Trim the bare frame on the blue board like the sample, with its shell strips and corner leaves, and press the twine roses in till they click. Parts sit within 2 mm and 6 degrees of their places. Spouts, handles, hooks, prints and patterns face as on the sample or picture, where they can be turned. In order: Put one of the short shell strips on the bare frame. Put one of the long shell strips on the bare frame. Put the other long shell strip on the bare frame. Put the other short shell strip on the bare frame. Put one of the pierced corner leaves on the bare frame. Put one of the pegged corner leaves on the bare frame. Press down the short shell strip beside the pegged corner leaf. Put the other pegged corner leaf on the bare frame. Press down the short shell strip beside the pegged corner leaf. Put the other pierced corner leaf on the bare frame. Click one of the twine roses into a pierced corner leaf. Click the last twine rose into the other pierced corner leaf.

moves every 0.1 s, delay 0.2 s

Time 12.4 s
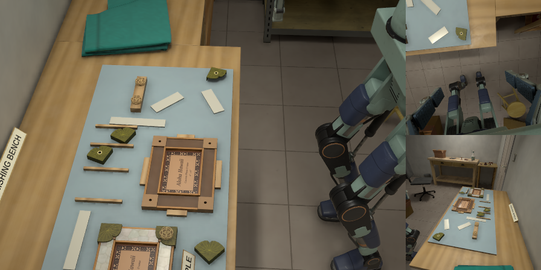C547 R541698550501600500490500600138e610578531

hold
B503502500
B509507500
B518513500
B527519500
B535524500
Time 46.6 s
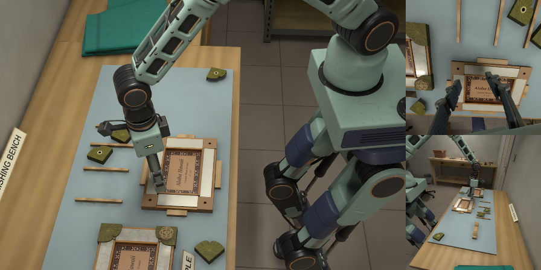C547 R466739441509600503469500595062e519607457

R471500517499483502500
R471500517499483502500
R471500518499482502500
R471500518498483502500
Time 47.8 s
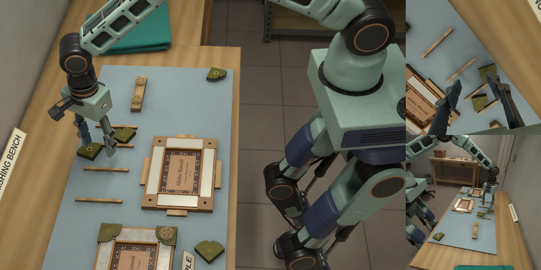C547 R429740465501600501411501545062e502623477

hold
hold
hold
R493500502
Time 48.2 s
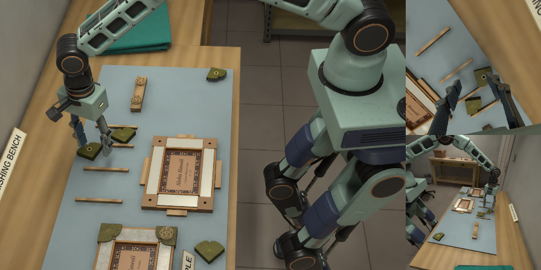C547 R427741466500600500409500542062e501625478

R487500504
R484501505500499499500
R485500504
R491500503
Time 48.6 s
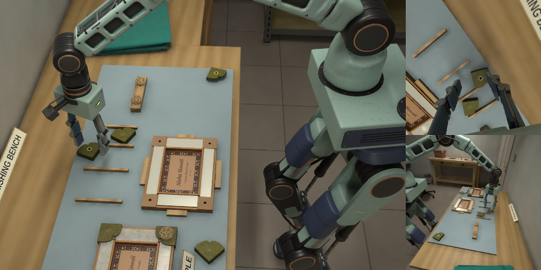C547 R423741467500600500409500542062e499630479

hold
hold
hold
R500505500
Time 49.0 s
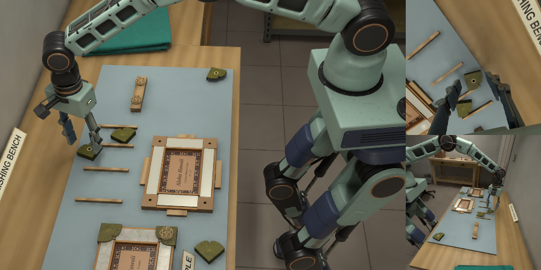C547 R420741468501600500409501541062e497632479

R500509500500500501500
R500511500
R500511500
R499509500
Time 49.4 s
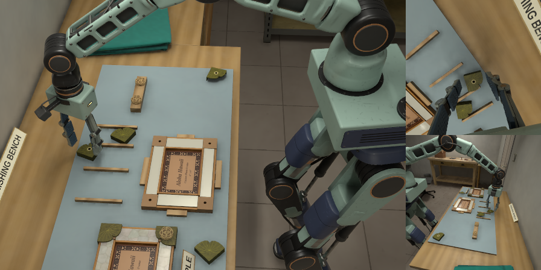C547 R420744468500600500409500541062e497633479

R500506500
hold
hold
hold
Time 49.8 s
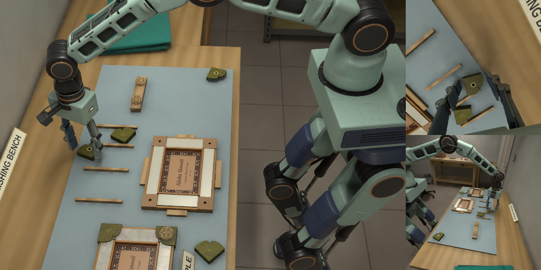C547 R420747468500600500409500541062e496635479

R500500500500500500480
hold
hold
hold
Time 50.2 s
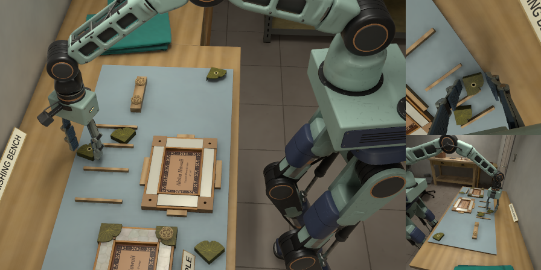C547 R420747468500600500409500541051e496635479

hold
hold
R500497500500500500492
R500491500
R501485498500501500500
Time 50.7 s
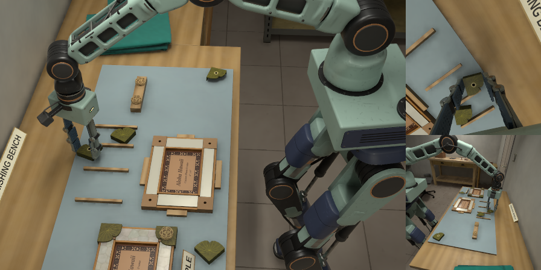C547 R420747468500600500409500541048e496635479

R503480497500503500500
R507481493500506500500
R514487488500511499500
R518494484501515499500e510484484
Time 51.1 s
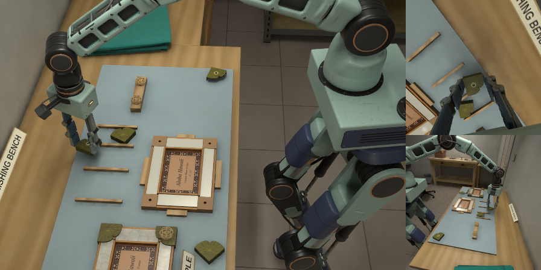C547 R421740467500600500410499544047e498631479

R519498482501517500500e511484482
R521500481500518500500e511485484
R521500481500518499500
R521500481500518499500
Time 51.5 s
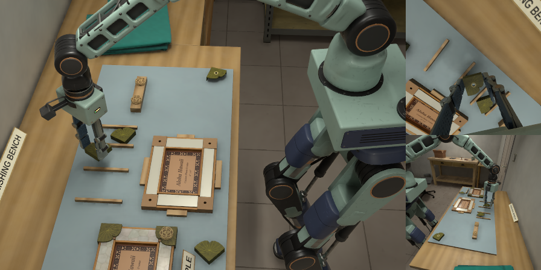C547 R430738458500600501425499566047e504621471

R521500481500517500500
R521500482500517500500
R521500481500518500500
R521500481500518499500
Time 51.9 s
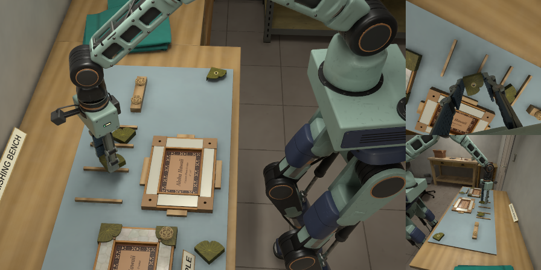C547 R439738450500600501446499584047e509616464

R521499481500518499500
R521500482500518500500
R521500481500517500500
R521500481500518500500
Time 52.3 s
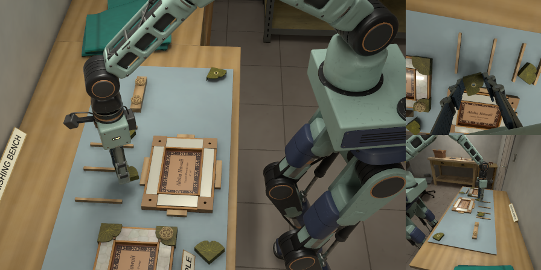C547 R447738443501600501468499595047e512613459

R521500481500518500500
R519503483500516499500
R516507486500513499500
R510509491500509500500
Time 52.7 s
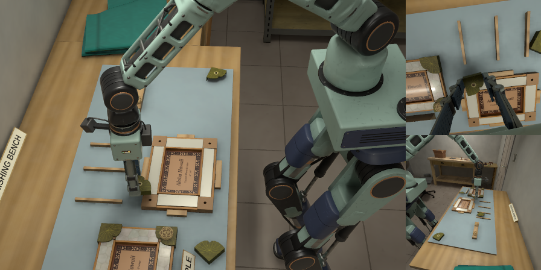C547 R457738433501600501498499600047e519609451

R505508495500504500500
R502506498
R501503500500501500500
hold
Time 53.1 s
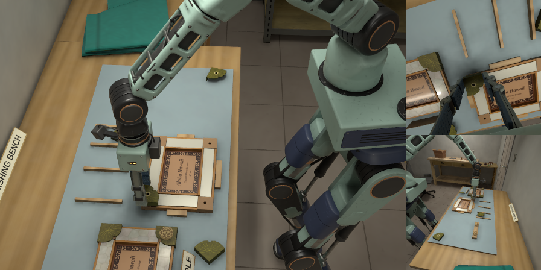C547 R460741430501600501506499600047e520610448

hold
hold
R499504500499499500500
R499509500
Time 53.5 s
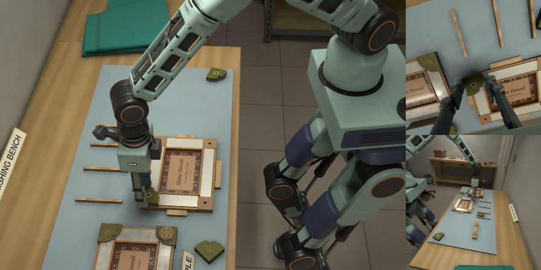C547 R460742431501600501507499600047e520610448

R500510500
R501507501
R502505501
R501504501
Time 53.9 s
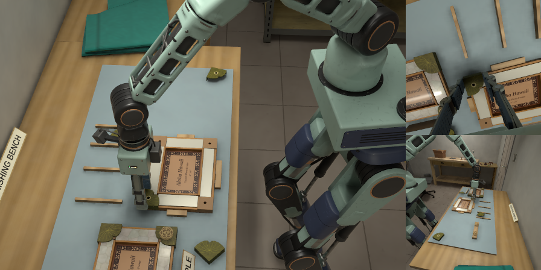C547 R460745431501600500506500600047e519612448

hold
hold
hold
R500500500500500500510
hold
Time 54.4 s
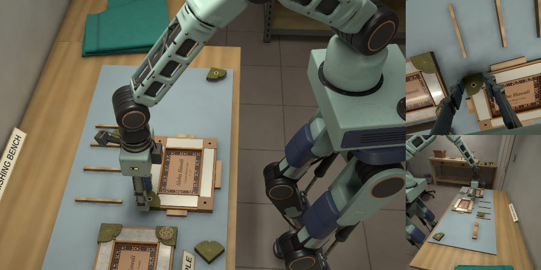C547 R461746431501600500506500600047e518612448

hold
hold
R500497500
R500492500
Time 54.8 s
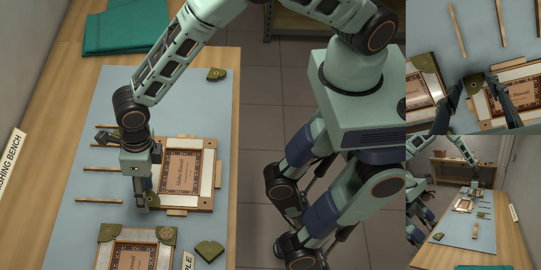C547 R461746431501600500506500600058e518612448

R503487498500498501500
R507484494500496500500
R513485488500492500505
R519492482500487500500
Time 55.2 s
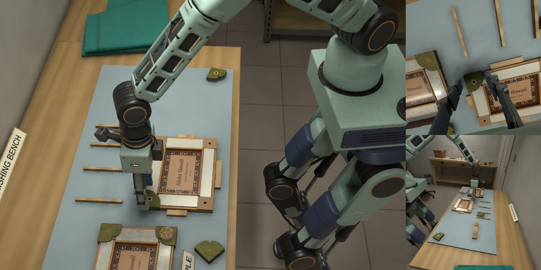C547 R462742430500600500504500600058e520610448

R524497477500484500500
R526500474500483500500
R527500474500483500500
R528500474500482499500
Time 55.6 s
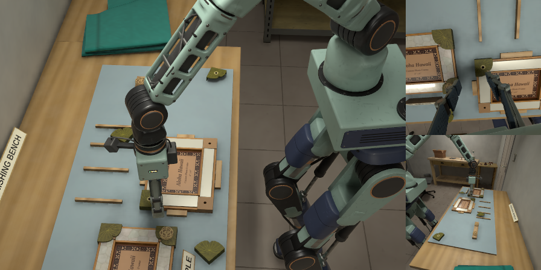C547 R470739422500600500484500599063e525606447

R527500474500482499500
R526500474500483500500
R526500475500483500500
R527500474500482500500
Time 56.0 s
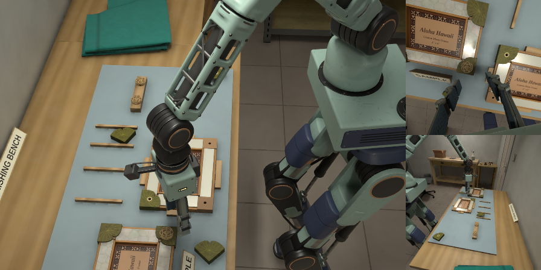C547 R482739410500600500458500591063e530604443

R525501477500484500500
R520503481500487499500
R513505487500491499500
R506506493500496500500
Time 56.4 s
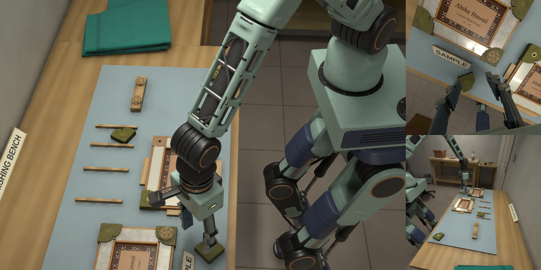C547 R494739398500600501435500576063e535603438

R503504498
hold
R499500500
hold
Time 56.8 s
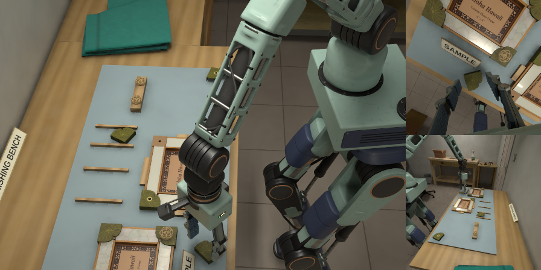C547 R496741396500600501432499573063e535604437

hold
R501505500
R501510500
R500512500
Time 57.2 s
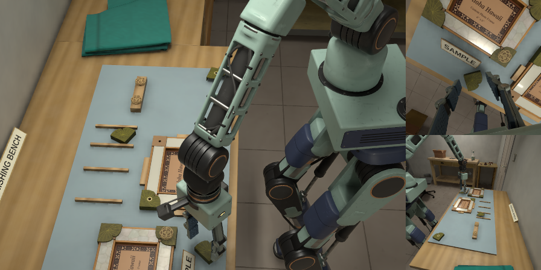C547 R495742396500600501432500573063e535605437

R500511500
R500508500
R500505500
R500503500
